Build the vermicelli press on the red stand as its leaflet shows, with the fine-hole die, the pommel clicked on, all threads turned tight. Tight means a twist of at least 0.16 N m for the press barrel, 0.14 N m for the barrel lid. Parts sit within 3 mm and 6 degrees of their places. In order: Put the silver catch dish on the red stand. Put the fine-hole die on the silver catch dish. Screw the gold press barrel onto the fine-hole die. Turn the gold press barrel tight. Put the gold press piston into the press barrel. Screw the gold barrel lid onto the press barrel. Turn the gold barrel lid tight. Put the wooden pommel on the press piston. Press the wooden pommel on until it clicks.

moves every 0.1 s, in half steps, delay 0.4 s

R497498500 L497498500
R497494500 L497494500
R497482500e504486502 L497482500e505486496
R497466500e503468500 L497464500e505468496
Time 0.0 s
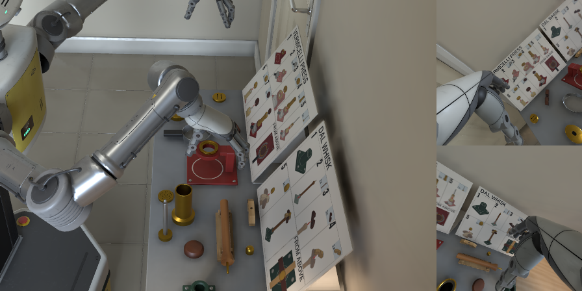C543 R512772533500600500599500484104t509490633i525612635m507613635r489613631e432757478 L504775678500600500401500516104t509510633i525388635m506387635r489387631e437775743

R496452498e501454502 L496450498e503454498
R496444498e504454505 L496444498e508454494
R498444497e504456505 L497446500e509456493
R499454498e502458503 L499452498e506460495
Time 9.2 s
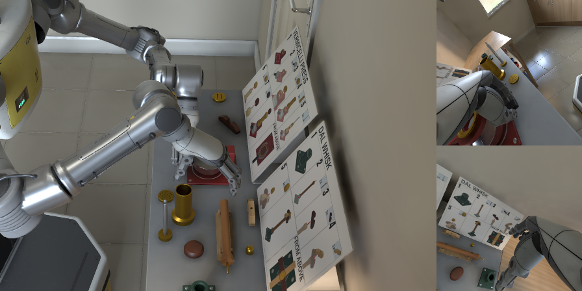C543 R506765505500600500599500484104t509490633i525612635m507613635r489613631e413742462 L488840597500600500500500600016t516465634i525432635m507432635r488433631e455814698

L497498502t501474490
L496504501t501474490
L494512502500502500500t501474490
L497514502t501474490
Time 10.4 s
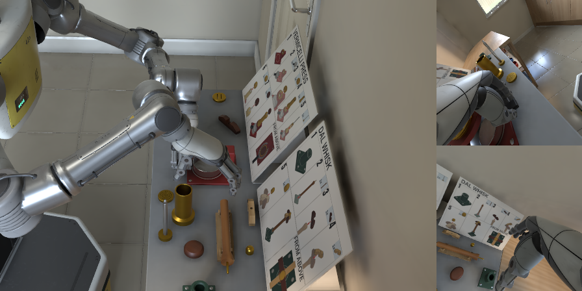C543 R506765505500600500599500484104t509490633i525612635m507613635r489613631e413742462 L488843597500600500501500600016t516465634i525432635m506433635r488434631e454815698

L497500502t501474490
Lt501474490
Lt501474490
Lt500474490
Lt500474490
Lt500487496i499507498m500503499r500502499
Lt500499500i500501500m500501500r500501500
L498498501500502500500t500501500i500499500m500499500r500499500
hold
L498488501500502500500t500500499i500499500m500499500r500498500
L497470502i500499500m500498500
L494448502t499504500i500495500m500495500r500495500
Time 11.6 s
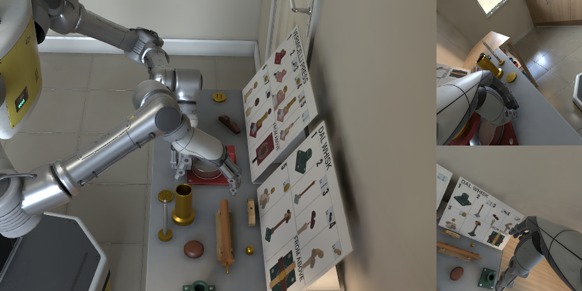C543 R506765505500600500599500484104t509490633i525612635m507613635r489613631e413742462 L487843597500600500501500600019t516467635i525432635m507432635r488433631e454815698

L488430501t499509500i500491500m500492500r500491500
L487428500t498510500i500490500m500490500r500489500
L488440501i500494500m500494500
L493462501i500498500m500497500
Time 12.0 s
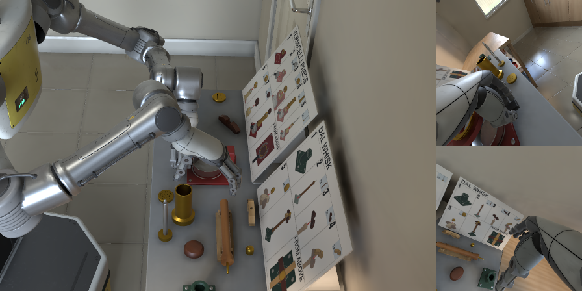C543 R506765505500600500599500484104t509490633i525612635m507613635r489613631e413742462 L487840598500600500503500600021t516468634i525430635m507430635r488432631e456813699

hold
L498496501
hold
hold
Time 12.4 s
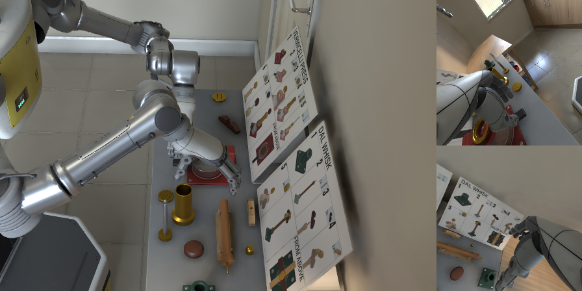C543 R506765505500600500599500484104t509490633i525612635m507613635r489613631e413742462 L485826597501600500503500600041t514477634i525420635m507421635r488420631e460807699

Lt500501500i500498500
Lt499508502i499490502m499510494r500506498
Lt497519502i496479502m499524478r499521486
Lt496527500i493473499m500530458r500537461
Lt497524497i494478497m501521453r501529450
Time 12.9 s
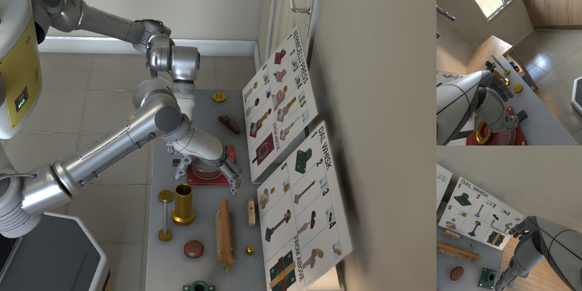C543 R506765505500600500599500484104t509490633i525612635m507613635r489613631e413742462 L485825597500600500503500600041t514478634i525420635m507421635r488420631e460807698

Li495488497m501508470r502514460
Lr501500479
Lm500500496r500500491
Lr500500496
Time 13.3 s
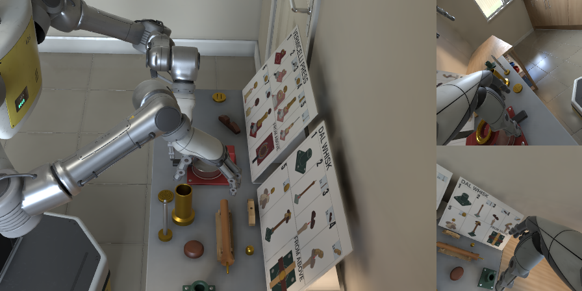C543 R506765505500600500599500484104t509490633i525612635m507613635r489613631e413742462 L485825597500600500503500600066t509505635i518392636m506452594r488456594e460807698

L498500497500492500500t501495501i500503501r500500498
L496504488500480500500t501491501i500507501e493522485
L491510476500464500500t502488501i500510501
L490516465500448500500t502489500i500510500
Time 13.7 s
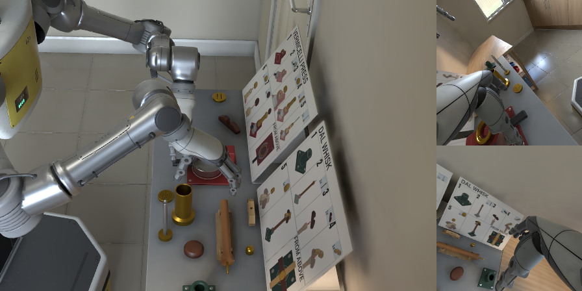C543 R506765505500600500599500484104t509490633i525612635m507613635r489613631e413742462 L485825597500600500502500600073t509510633i516388634m507453580r489457572e460807698

L491518459499438498500t502490498i500510500
L490520455499434498500t502490495i500510497
L489520453500430497500t502490492i500511494
L489520453502430499500t501495495i500506495
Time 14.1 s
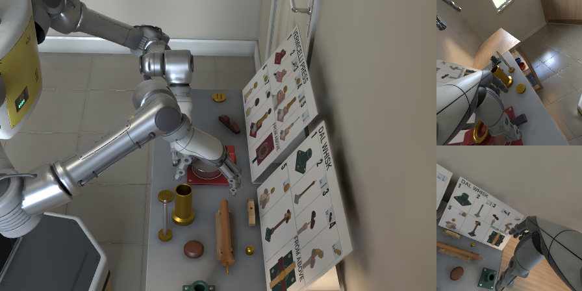C543 R506765506500600500599500484104t509490633i525612635m507613635r489613631e413742462 L484828591499600500473500596053t511496634i516400635m507453580r489457572e458813694

L489520453502432499500t501496495i500504495
L490522455500432497500t500498499i500501500
R498498504 L489522457500432497500t500492500i501508500m500500498r500500498
L488522459502434499500t500500499i500502497m500500501r500500499e485516410
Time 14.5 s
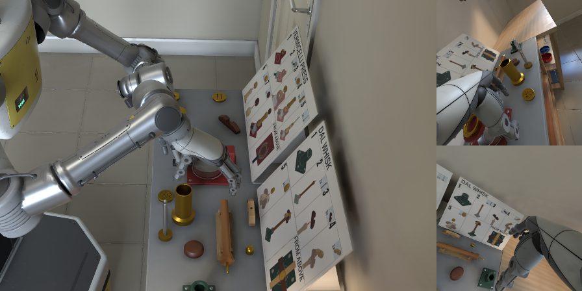C543 R506765505500600500599500484104t509490633i525612635m507613635r489613631e414742462 L482832583499600500434499575037t513485627i516412630m507453580r489457572e454824678

L490518465502444499500t500496500i501506498m500500499e507492434
L494514477500460497500t500490499i501511497m500500497r500500497e519478460
L497508490500476497500t500502500i500497500m500500501r500500501e517482479
L498502497t499498500i500502499m501500500r500499500
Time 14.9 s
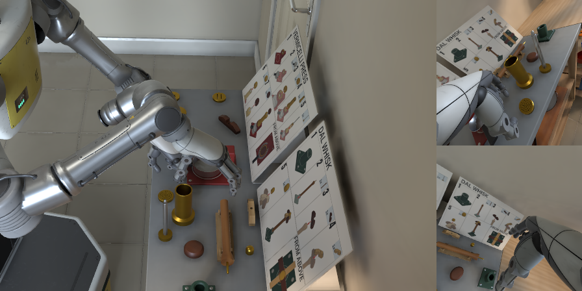C543 R506765505500600500599500484104t509490633i525612635m507613635r489613631e414742462 L481837573499600499407499536029t514480626i517418629m507453579r489456570e449830659

Lt500502497i499497497m500500502r500500503
Lt500502497i499498497m500500501r500500501
Lt499505500i499494500
L498510501e504494505
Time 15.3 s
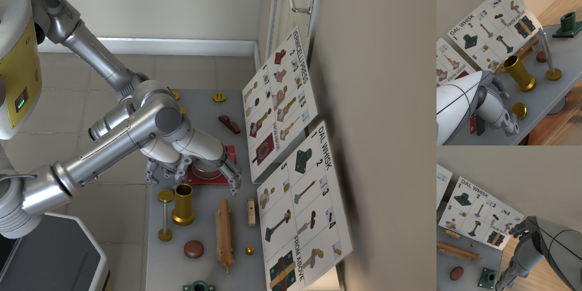C543 R506766506500600500599500484104t509490633i525612635m507613635r489613631e414742462 L480839570500600500401500516027t514479625i517419627m507453579r489456570e452827654

L498530501e512490516
L498542501t500501500e510492520
L500542503500500500500e501500514
L498534501
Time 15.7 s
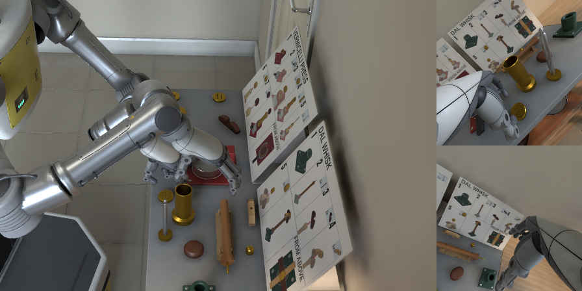C543 R506765505500600500599500484104t509490633i525612635m507613635r489613631e414742462 L480841569500600500401500516033t514483625i516415626m507453580r489456571e452827654

L498526501
L498516501
hold
L500508503
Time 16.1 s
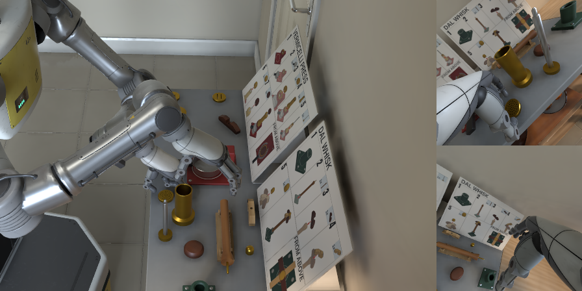C543 R506765506500600500599500484104t509490633i525612635m507613635r489613631e414742462 L480849569500600500401500516033t514483624i516415626m507453580r489456571e453827657

L500508503501500502500t500500501
hold
Li501499501
Lt501496498i501504498
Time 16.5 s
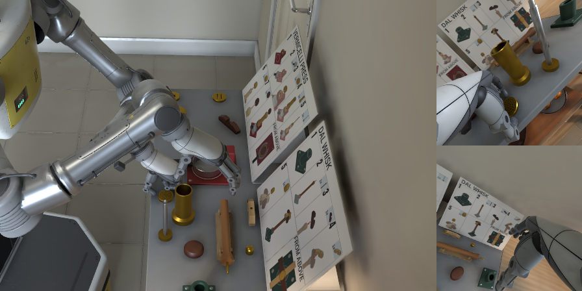C543 R506765506500600500599500484104t509490633i525612635m507613635r489613631e414742462 L480850569501600500401501516033t514484624i516415625m507453580r489456571e452827658

Lt501495498i501505498
hold
Li500505500
Lt500497500
Li500504501
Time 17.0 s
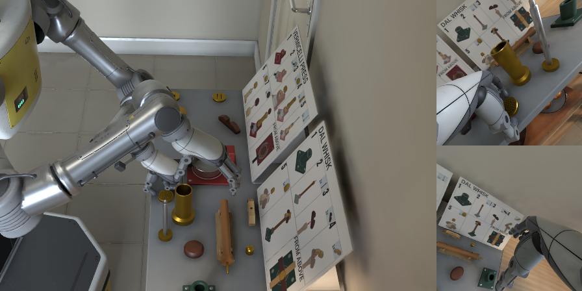C543 R506765506500600500599500484104t509490633i525612635m507613635r489613631e414742462 L480850569500600500401500516032t514483623i516416624m507453580r489456571e452827658

Lt500497500i500504500
Lt501497500i501504500
Lt500501500i501505500
Lt500498500i500502500
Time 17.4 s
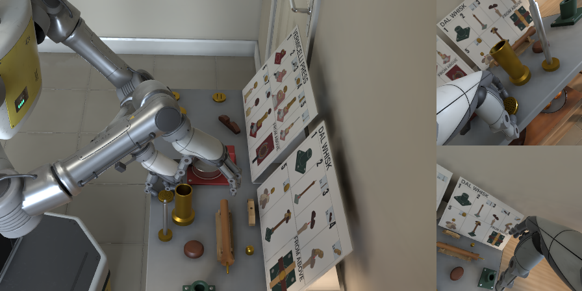C543 R506765506500600500599500484104t509490633i525612635m507613635r489613631e414742462 L480851569500600500401500516025t515479622i517421623m507453580r489456571e452827658

Lt500494499i500505499m500500497r500500498
Lt501490498i501508498r500500497
L497500502t500490498i501509498m500500496r500500497
L497492502t500490499i501510498m500500497r500500497
L497482502t500491499m500500497r500500497
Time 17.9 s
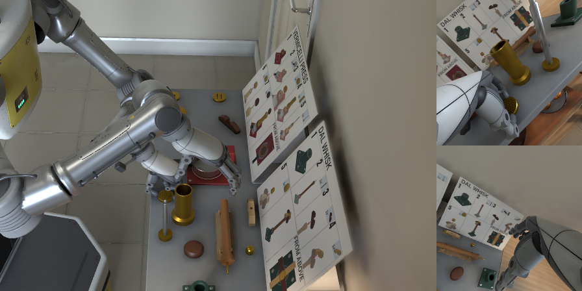C543 R506765506500600500599500484104t509490633i525612635m507613635r489613631e414742462 L480851569500600500401500516024t515478622i517423623m507453580r489456571e452827658

L498474501t500494499i501507498m500500497r500500497
L498468501t500496499i500504499m500500497r500500497
L498466501t500495499m500500497r500499497
L498474501t500494499i501505499m500500497r500499497
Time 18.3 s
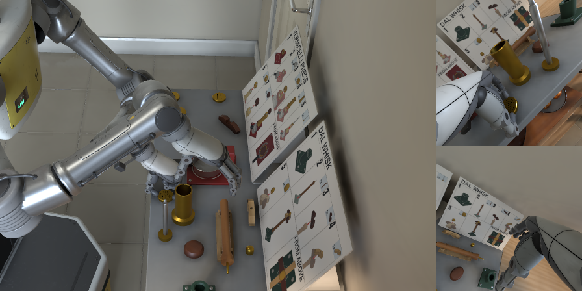C543 R506766505500600500599500484104t509490633i525612635m507613635r489613631e414742462 L480850569500600500401500516022t515476622i517424623m507453575r489456567e452827658

L498486501t500493499i501507498m500500497
Lt500492498i501508497m500499497r500499498
Lt500491498i501509497
Lt501490498i502510497m500499498r500499499
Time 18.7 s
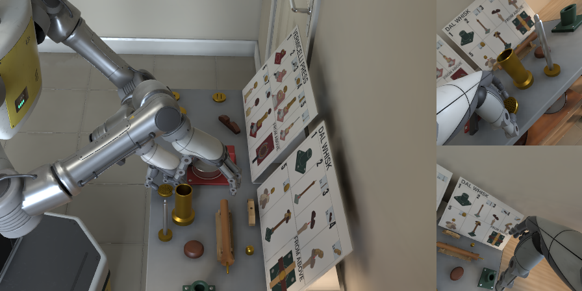C543 R506765506500600500599500484104t509490633i525612635m507613635r489613631e414742462 L480843569500600500401500516022t515477622i517423624m507453571r489455563e454826656

L503490508t500490498r500499499
L514478517t501489498
L526462530t501489498i501510497e522478521
L538446542t501490498e528470529
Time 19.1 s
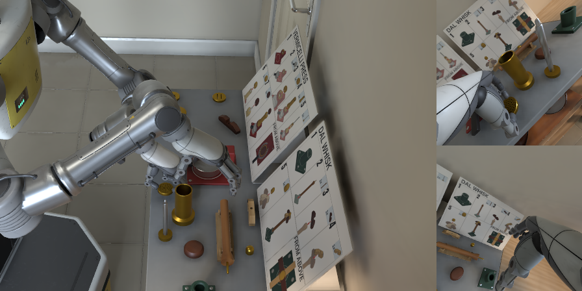C543 R506765506500600500599500484104t509490633i525612635m507613635r489613631e414742462 L480843569500600500401500516022t515476622i517424623m507452568r489454561e454826656

L547436550e530466532
L550430555e529466533
L553432558e528464536
L557442560e525466544
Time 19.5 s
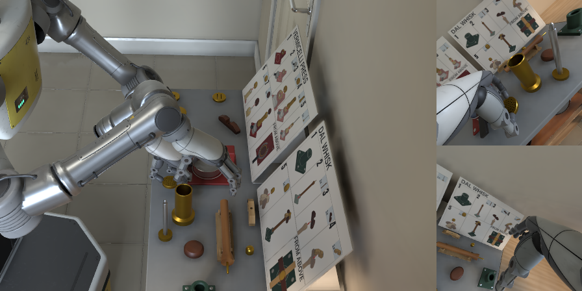C543 R506765506500600500599500484104t509490633i525612635m507613635r489613631e414742462 L485836574500600500401500516022t515476622i517424623m507452568r489454560e458822660

L558464561e517472550
L558490561
L550510555
L534518540
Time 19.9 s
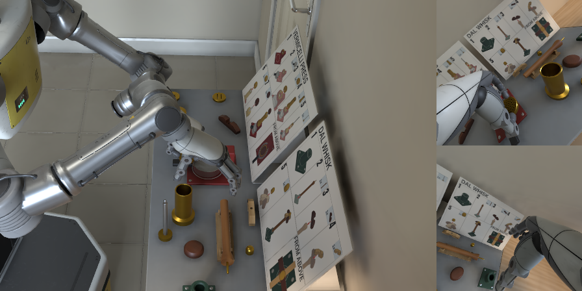C543 R506766506500600500599500484104t509490633i525612635m507613635r489613631e414742462 L499822588500600500401500517022t515476622i517424623m507452568r489454560e463815668

L517514522
L505506509
hold
hold
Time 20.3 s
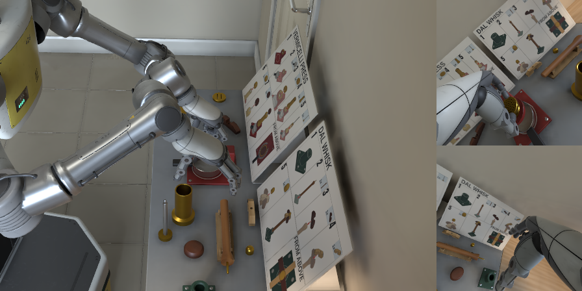C543 R506765506500600500599500484104t509490633i525612635m507613635r489613631e414742462 L508824597499600500401499517022t515476622i517424623m507452568r489454560e463813678

hold
L500504503
L500510503
L500512503
L497510502
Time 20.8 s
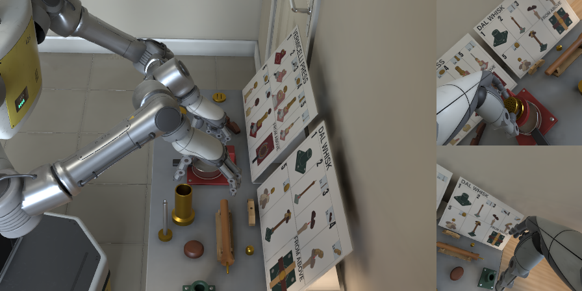C543 R506766505500600500599500484104t509490633i525612635m507613635r489613631e413742462 L508825598500600500401500516022t515476622i517424623m507452568r489454560e463813679

L497506502
hold
hold
Lt500495499i501505499
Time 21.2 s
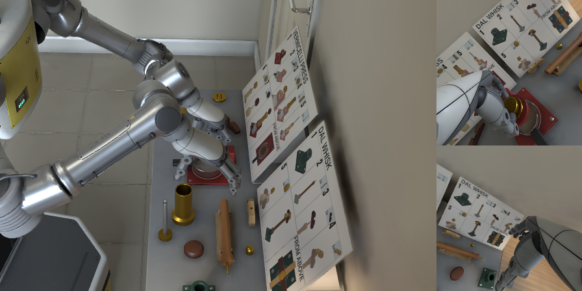C543 R506766506500600500599500484104t509490633i525612635m507613635r489613631e414742462 L509827598500600500401500516022t515476622i517424623m507452568r489454560e462814679

L498500501500502500500t500499500i500501500
Lt500501500i500499500
L498498501
L500486503t500501500i500499500
L500470503i500498500
L497452502t499505501i499495501m500501503r500501502
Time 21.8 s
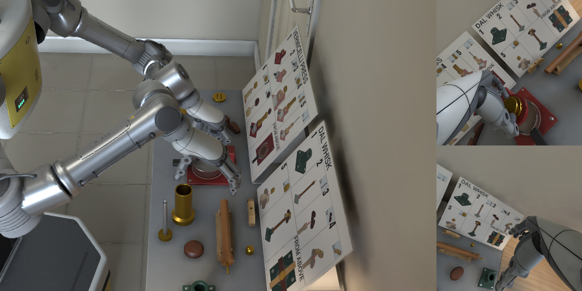C543 R506765506500600500599500484104t509490633i525612635m507613635r489613631e414742462 L509827598500600500401500517023t515477622i517423623m507452568r489454560e461814680

L497442502t499506502i499493503m500501506r500501505
L497448502t499505503i499494503m500500506r500503507
L498460501m500500507r500502507e518476496
L498480501m500500506r500501506e510484500
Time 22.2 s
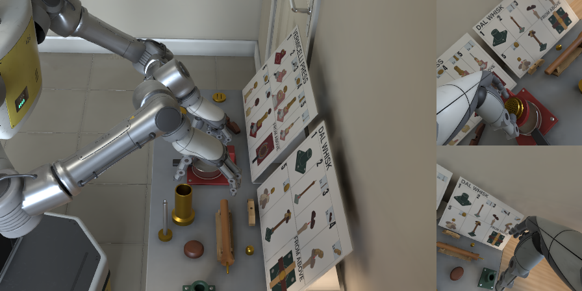C543 R506766506500600500599500484104t509490633i525612635m507613635r489613631e414742462 L509824598500600500401500517025t515478622i517421623m507452568r489454560e463812679

L500492503m500501505e504494499
Lm500500503
Lr500500501
Lm500500501
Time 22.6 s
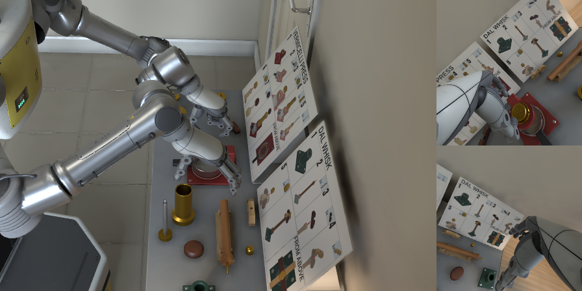C543 R506766505500600500599500484104t509490633i525612635m507613635r489613631e414742462 L509814598500600500402500517034t514484625i516415626m507453576r489457568e467808677

Lt499503502i501496503m500500505
Lt498510507i503487508m499495524
Lt496519508i504482509m498470547
Lt496522505i508479505m499444548
Lm499446529
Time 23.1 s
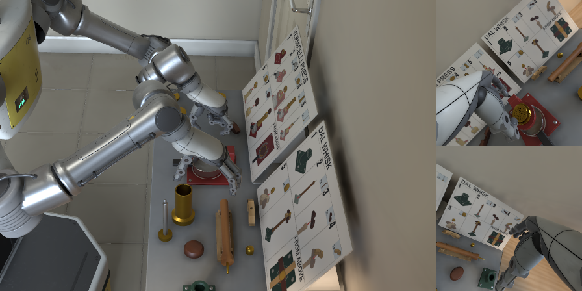C543 R506765506500600500599500484104t509490633i525612635m507613635r489613631e414742462 L509814598500600500402500517034t514484626i516415626m507453580r489456571e467808677

Li505493499m503461508
Lt500503499m502483500
hold
L497496500t500497500i500501500m500504500
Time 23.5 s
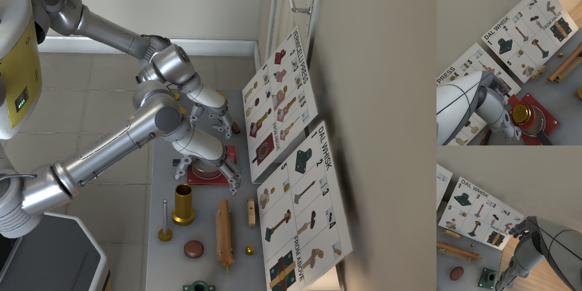C543 R506765506500600500599500484104t509490633i525612635m507613635r489613631e414742462 L509814598500600500402500517086t509505634i522391636m505414633r489456571e467808677

L492494483t501493501i500505501m500509501e511484491
L484492464500496500500t501490501i500508501m500511501e522468483
L477490442500492500500t502490500i500510500m500511500e534448466
L471488421498490501500t502490500i500510500m500511500e541430452
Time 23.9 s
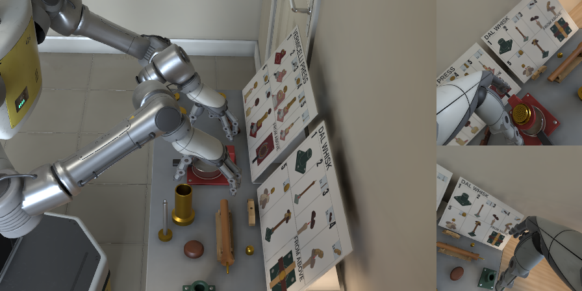C543 R506765506500600500599500484104t509490633i525612635m507613635r489613631e414742462 L509814598500600500401500517104t509510633i525387635m507388635r489456571e467808677

L467484409497490500500t502490500i500509500m500511500e543418438
L466484408499490498500t501494500i501509500m500505500e537416428
L466488408500490500500t501495500i500509500m500505500e530414418
L466492408498490501500t501496500i500503500e521414417
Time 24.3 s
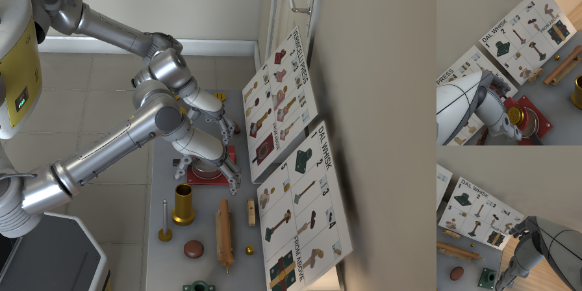C543 R506765506500600500599500484104t509490633i525612635m507613635r489613631e414742462 L505813588500600501401500513082t511498634i525398636m507402636r489456571e473797670

L466504412498490501500i500503500m500502500e511426417
L471514424497492500500t500496500m500502499e503442426
L478518446497494500500t500499500i500500499m500500499e500456444
L487516467497496500500i500501500e498470466
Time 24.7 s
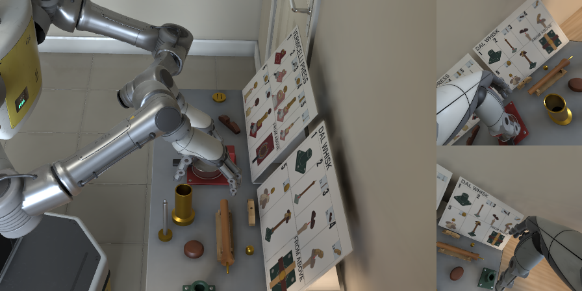C543 R506765505500600500599500484104t509490633i525612635m507613635r489613631e414742462 L498811568500600501400500506064t512490634i525410636m507410636r489456571e480779653

L492508486m500499500e499482483
L496502498i500501500
L497498502500500500500
hold
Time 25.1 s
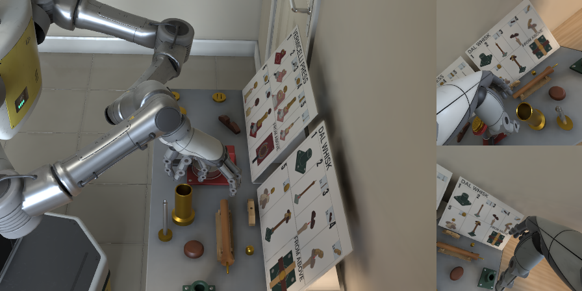C543 R506766505500600500599500484104t509490633i525612635m507613635r489613631e414742462 L493814553500600500400500500059t513487634i526411635m507412635r489456571e480769641

hold
L498516501
L500534503
L500544503
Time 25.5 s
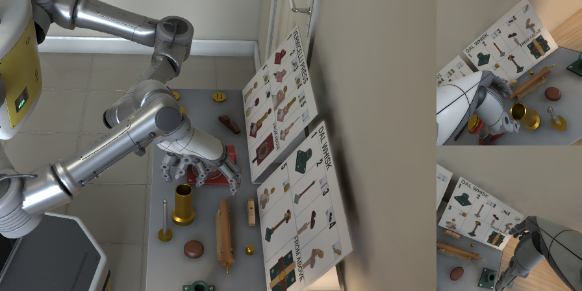C543 R506765506500600500599500484104t509490633i525612635m507613635r489613631e414742462 L493815552500600500400500499059t512487634i525412635m507411635r489456571e480768640

L500542503
L497540502
L497532502
L497518502
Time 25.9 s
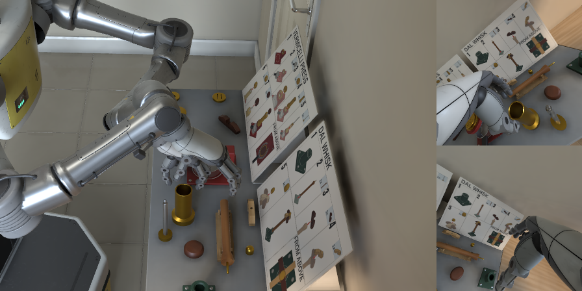C543 R506765506500600500599500484104t509490633i525612635m507613635r489613631e414742462 L493821552500600500400500499059t512487634i525412635m507411635r489456571e479772640

hold
hold
L500498503
hold
